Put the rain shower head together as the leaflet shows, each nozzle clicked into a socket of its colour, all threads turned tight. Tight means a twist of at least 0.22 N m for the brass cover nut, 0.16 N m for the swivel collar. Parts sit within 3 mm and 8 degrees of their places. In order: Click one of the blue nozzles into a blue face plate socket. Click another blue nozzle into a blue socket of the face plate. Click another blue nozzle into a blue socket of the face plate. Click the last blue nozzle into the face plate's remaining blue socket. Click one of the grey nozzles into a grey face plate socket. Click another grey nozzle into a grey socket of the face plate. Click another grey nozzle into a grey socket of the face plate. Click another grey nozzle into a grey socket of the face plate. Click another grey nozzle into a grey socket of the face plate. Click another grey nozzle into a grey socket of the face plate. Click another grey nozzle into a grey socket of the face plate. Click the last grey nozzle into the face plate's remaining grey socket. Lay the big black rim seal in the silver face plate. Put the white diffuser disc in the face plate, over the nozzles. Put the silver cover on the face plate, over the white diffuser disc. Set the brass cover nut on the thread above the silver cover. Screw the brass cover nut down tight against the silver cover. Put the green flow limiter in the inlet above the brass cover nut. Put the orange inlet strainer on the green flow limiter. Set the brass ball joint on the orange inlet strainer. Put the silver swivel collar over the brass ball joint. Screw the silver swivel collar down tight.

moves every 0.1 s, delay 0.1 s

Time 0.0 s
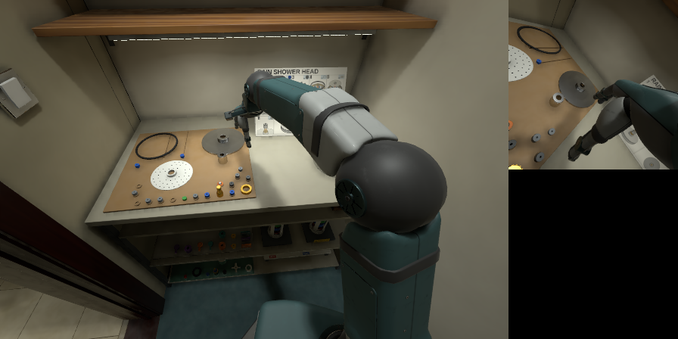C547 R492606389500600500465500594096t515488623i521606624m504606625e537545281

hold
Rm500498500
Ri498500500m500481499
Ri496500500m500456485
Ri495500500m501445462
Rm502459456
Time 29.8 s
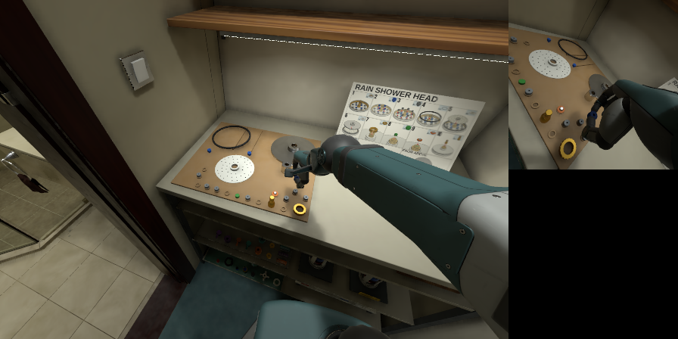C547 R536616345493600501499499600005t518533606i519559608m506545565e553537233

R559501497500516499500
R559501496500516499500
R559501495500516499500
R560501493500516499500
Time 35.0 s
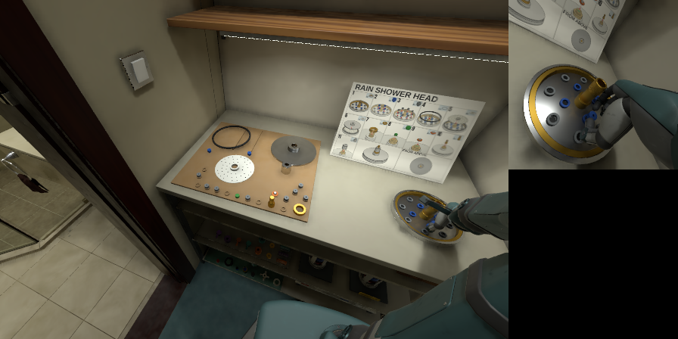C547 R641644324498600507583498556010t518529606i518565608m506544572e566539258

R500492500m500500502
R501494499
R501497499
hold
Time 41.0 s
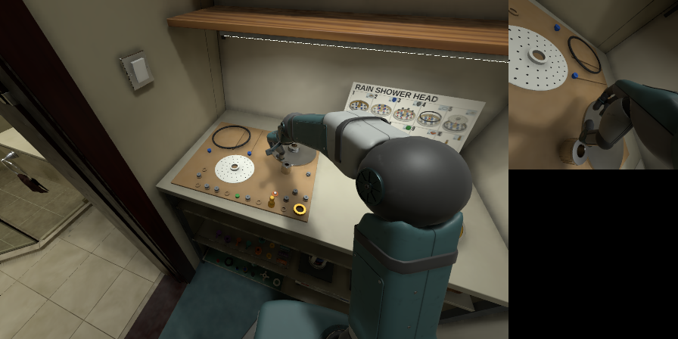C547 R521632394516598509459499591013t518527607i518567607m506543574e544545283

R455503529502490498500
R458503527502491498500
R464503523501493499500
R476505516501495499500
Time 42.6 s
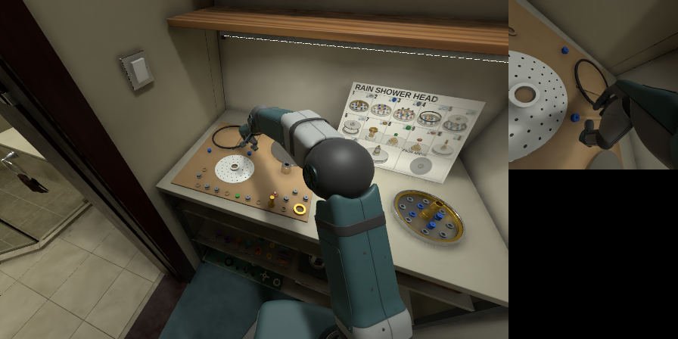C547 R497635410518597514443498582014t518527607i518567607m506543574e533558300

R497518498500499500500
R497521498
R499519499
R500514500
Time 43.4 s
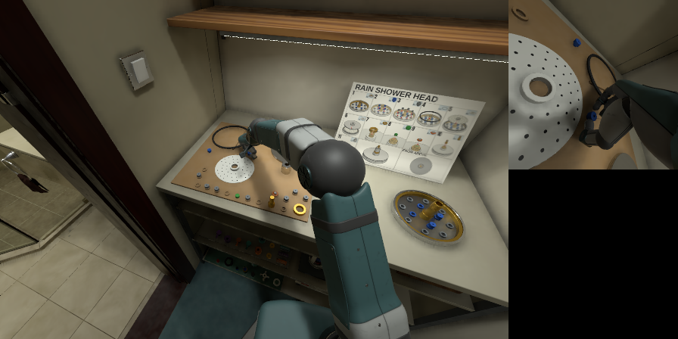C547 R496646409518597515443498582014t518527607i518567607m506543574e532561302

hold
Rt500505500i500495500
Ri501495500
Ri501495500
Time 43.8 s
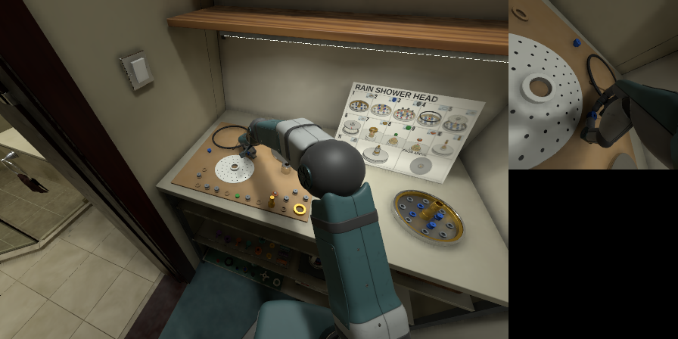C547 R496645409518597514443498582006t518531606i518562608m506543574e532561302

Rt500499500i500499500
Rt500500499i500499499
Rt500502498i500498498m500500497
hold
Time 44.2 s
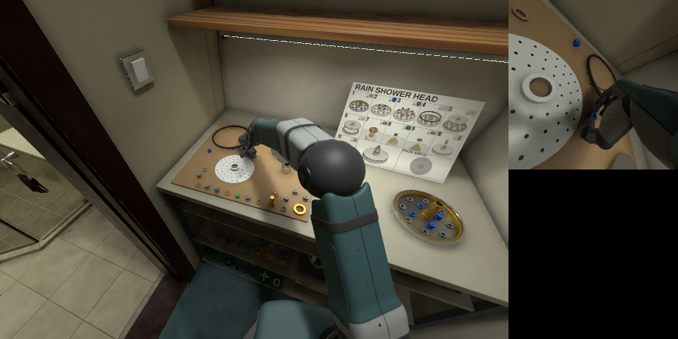C547 R496645409518597514443498582006t518531606i518560608m506543574e532561302

Rt500503499i500497499m500500497
Rm500500497
Ri501496499m500500497
Rm500500497
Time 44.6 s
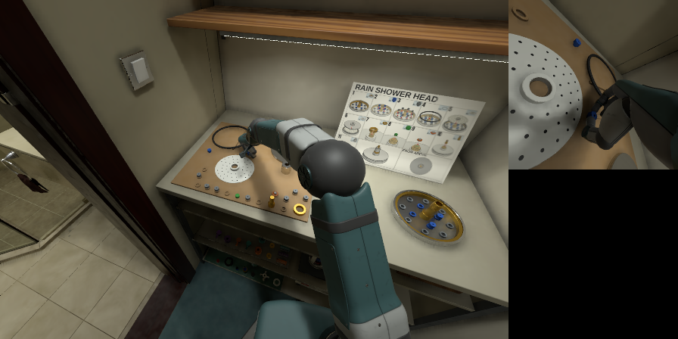C547 R496645409518597514443498582004t518533606i518560608m507543569e532561302

R500499500m500500497
R500494500
R501488499
R507487498500501500500m500501498
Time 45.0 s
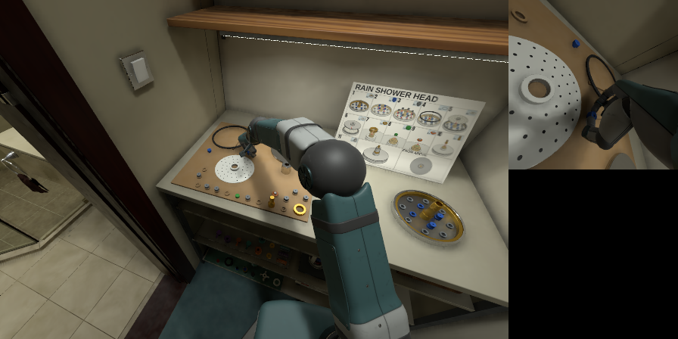C547 R496643409518597515443498582004t518533606i519559608m507543566e533560301

R515488496500502500500
R529489492500504500500
R543488488500507500500
R550488485500508500500
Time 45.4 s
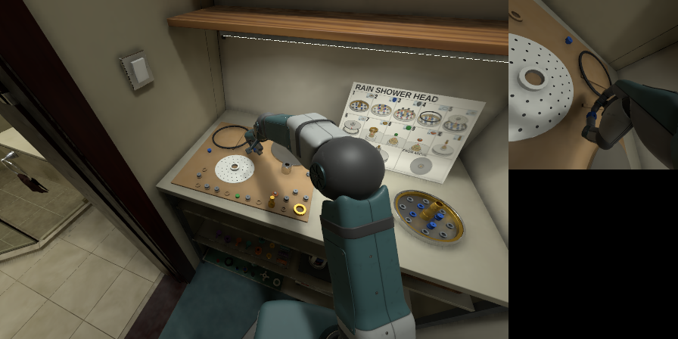C547 R505639406519597514446498584004t518533606i519559608m507544564e536556298

R552489484500508500500
R553490482500509500500
R553491481500509500500
R553493479500509500500
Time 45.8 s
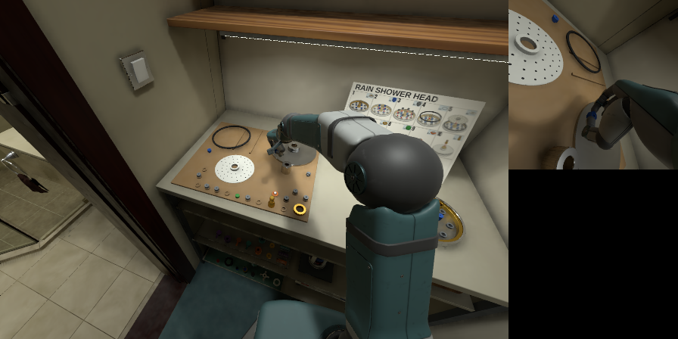C547 R527634399520597512458497591004t518533606i519559608m507544564e544549289

R552496478499509499500
R552497476499509499500
R551498475500510500500
R550500473500510500500
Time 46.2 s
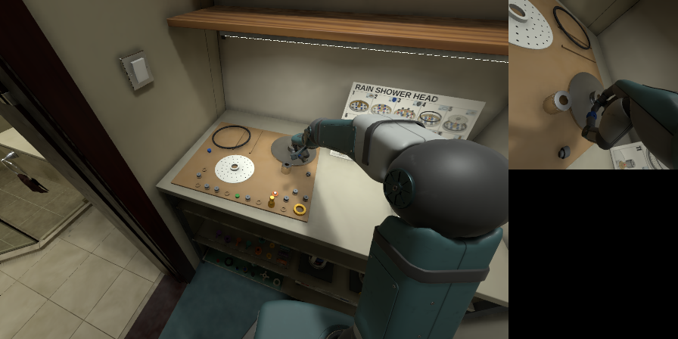C547 R549632389521597509470497596004t518533606i519559608m507544564e550543279

R550502471500510500500
R550502471499510500500
R550502471499511500500
R550503470500511499500
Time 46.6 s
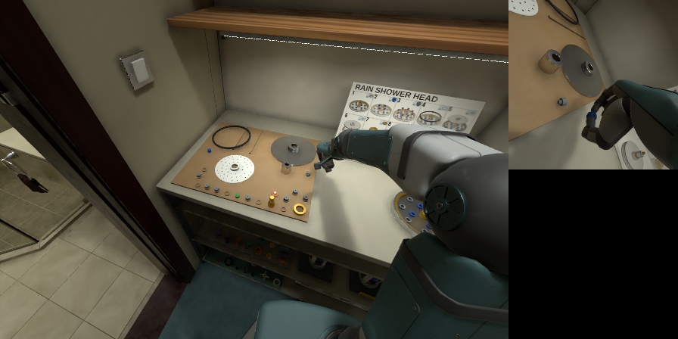C547 R569633376522597506486497599004t518533606i519559608m507544564e554540270

R550503470500511499500
R550502470500512500500
R550502470499513500500
R551503470499513500500
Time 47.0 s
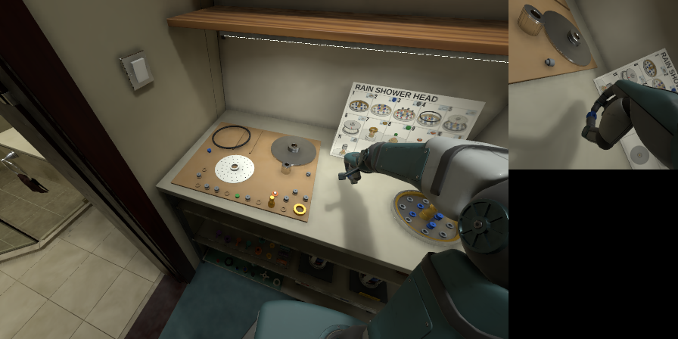C547 R592634362523597501506497600004t518533606i519559608m507544564e557538261

R551503470500513499500
R550503469500513499500
R550502469500513499500
R550502469499513500500t501502499
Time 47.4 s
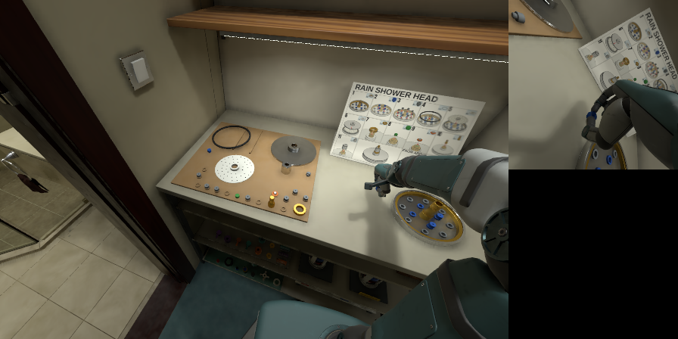C547 R612636349523597497525497597004t518533606i519559608m507544564e558537258

R550503470499513500500
R546502472500512499500
R540503475500510499500
R528506483500507499500
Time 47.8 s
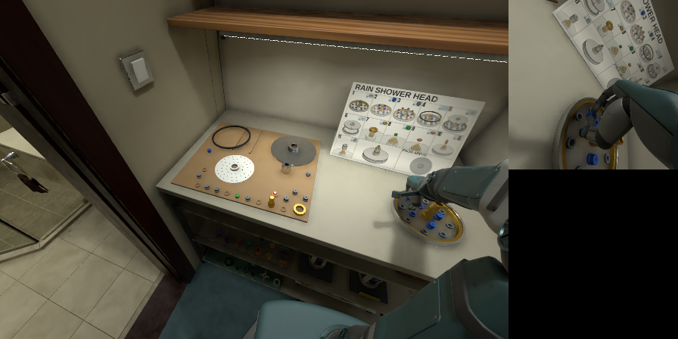C547 R630637338522597493542497591004t518533606i519559608m507544564e562538258

R515509491
R507506496
hold
R501501499500500500500
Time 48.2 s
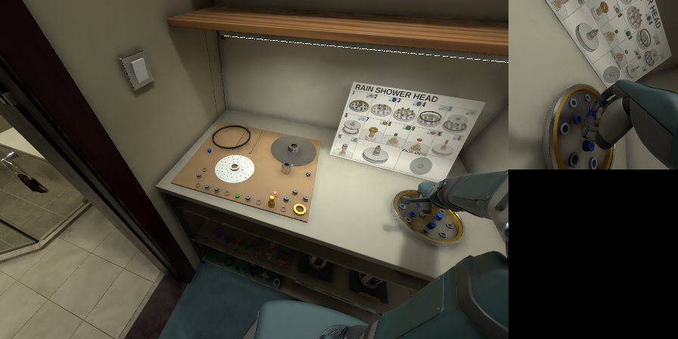C547 R634639335522597492544497590004t519533606i519559608m507544564e563538259

hold
hold
hold
hold
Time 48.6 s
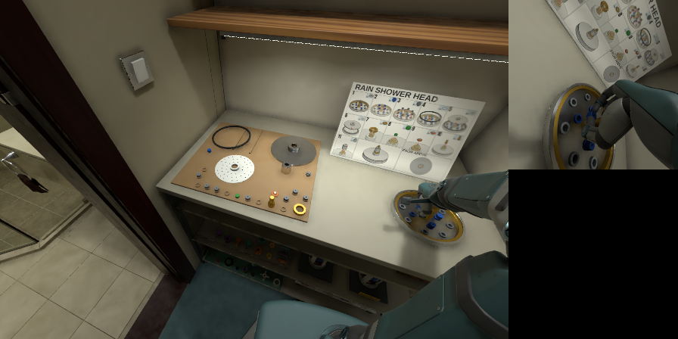C547 R634639335522597492544497590004t519533606i519559608m507544564e564538259

hold
hold
hold
hold
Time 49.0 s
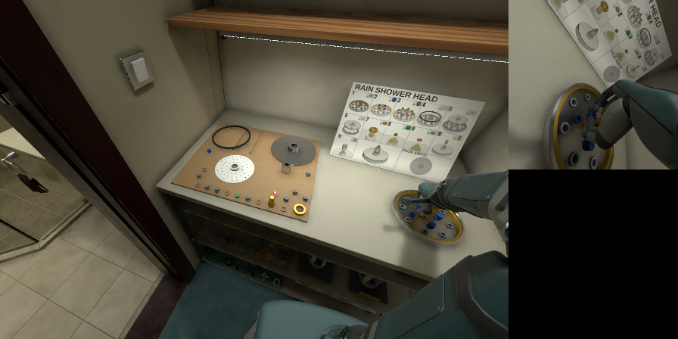C547 R634639335522597492544497590004t519533606i519559608m507544564e564538259

hold
R499505500500500501500
R498510500499500501500
R498511501
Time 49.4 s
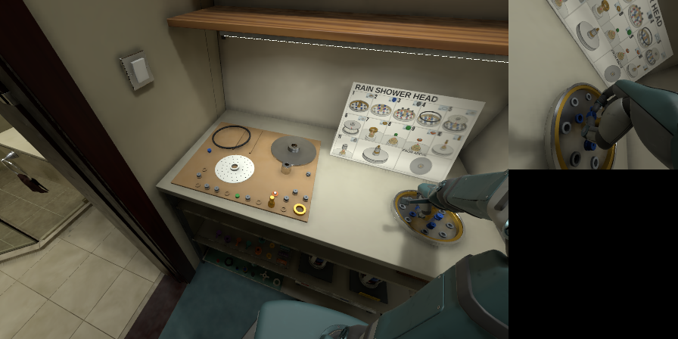C547 R634641335522597492544497590004t519533606i519559608m507544564e564538259

R499509501
R500506500
hold
hold
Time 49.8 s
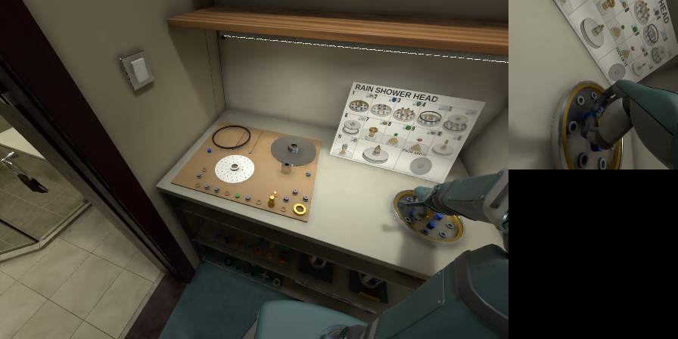C547 R634644335521597492544498590004t519533606i519559608m507544564e566539261

hold
Rt500501499i500498499
Rt499500500i500499500
Rt500498500i500502500
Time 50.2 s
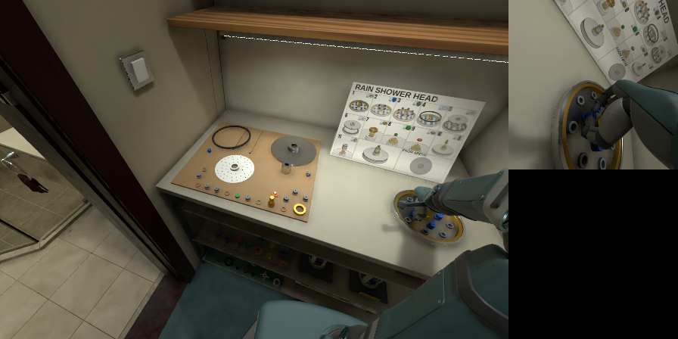C547 R634644335522597492544498590004t518533606i518559608m507544564e566539261

Rt500495500i500504500
hold
Rt500498500i500504500m500500501
Rm500499505
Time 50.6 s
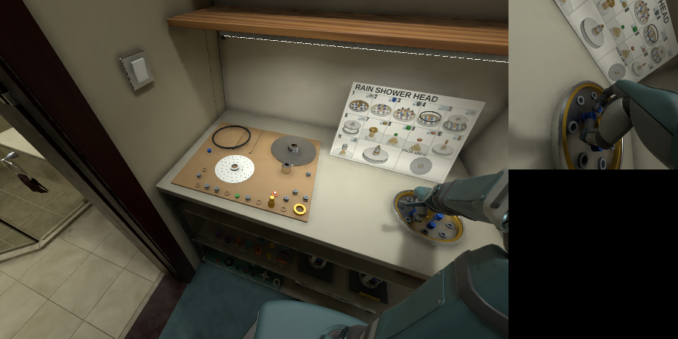C547 R634644335522597492544498590011t518528606i518563608m507544564e566539261

Ri499501500m500500506
R500497500t499501500m500500506
R500492500m500500505
R500491499501502501500
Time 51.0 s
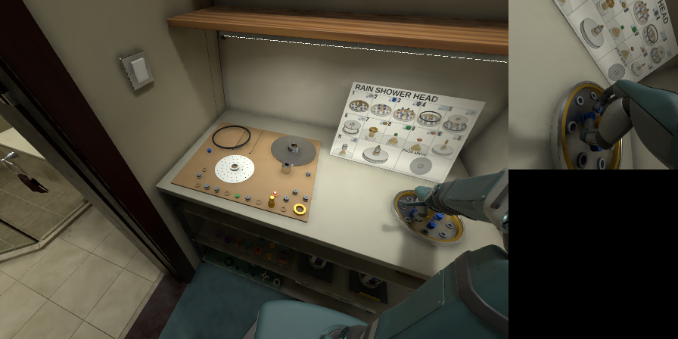C547 R634643335522597492544498590011t518529607i518565608m507544571e565539261

R501495498502505503500
R502498498502506504500m500500501
R501499498501505503500
hold
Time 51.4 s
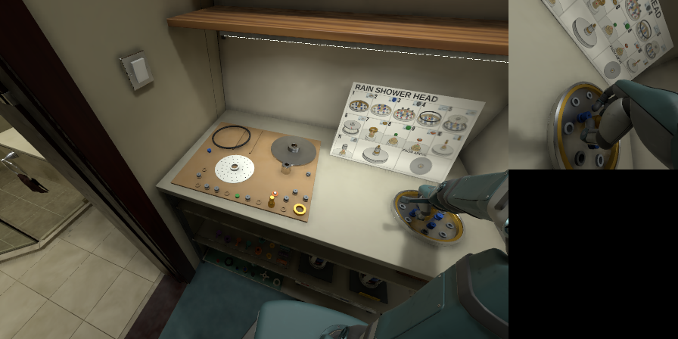C547 R634641335516598493551498586010t517529607i517565608m507544574e564538259

hold
R501500500500500500500
hold
hold
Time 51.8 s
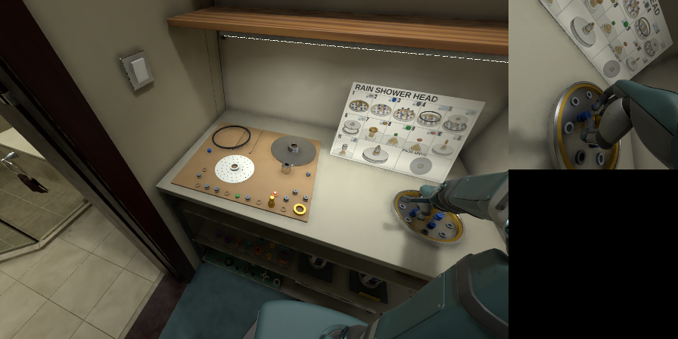C547 R634641335516598493551498586010t517529607i517565608m507544574e564538259

Rt500505500i501495500
hold
Ri500494500
Ri500495500
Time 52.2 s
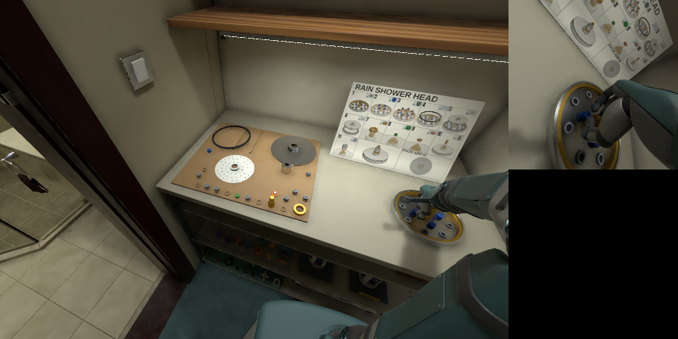C547 R634641334516598493551498586004t517533607i518561608m507544574e564538259

Rt500501500i500495500
Rt500497500i501494500
Ri501494500
Rt500500499i500498499
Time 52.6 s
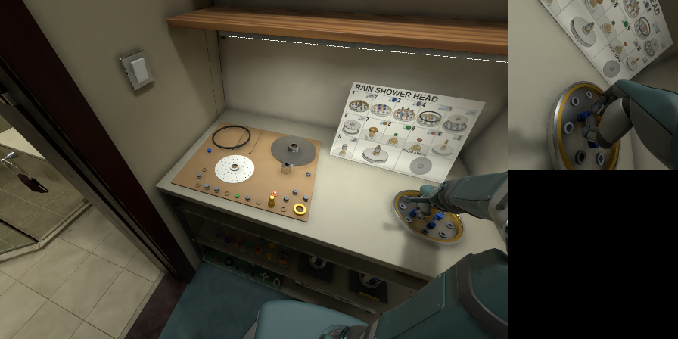C547 R634641334516598493551498586001t517533607i519554609m507544574e564538259

Rt501505498i501498497m500500499
Rt500505500i500499499m500500501
Rt500504501
Rt500504501i500499501
